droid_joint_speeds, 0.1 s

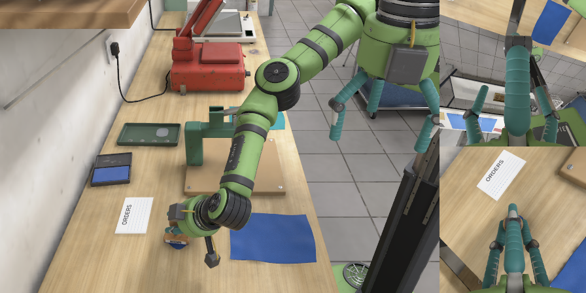R joints 64 16 -100 40 45 -85 109, 570 -357 59, 3 -73 -68, -94 -26 24, 29. L joints 114 9 -92 73 112 -98 65, 487 -6 431, 0 0 -100, 0 -100 0, 102. Torso joints 892. Camera 914 136 694, -58 -58 -58, -71 71 0

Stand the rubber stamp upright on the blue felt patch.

[-0.01, -0.04, 0.00, -0.07, 0.00, 0.01, -0.02, 0.32, 0.00, 0.00, 0.00, -0.01, 0.00, 0.00, -0.01, 0.00, 0.000]
